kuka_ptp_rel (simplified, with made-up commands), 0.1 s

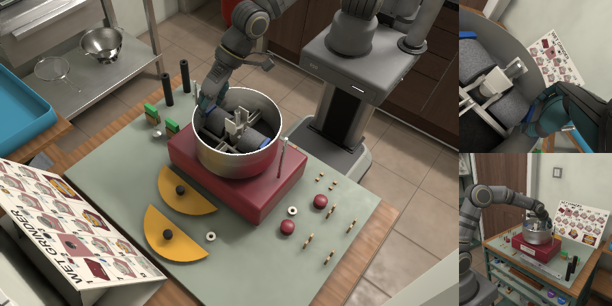R joints -11 28 -25 88 20 27 -24, 613 -79 195, 4 -14 -99, 100 -2 5, 27, tips 13 12 104, 13 65 105, 5 37 57. Torso joints 534. Base. Camera 1038 337 828, -45 -38 -81, -65 76 0

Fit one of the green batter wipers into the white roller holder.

PTP_REL {A1 -0.31, A2 -0.60, A3 -0.51, A4 -0.96, A5 -0.63, A6 1.56, A7 0.59}
GRIP(26.4)
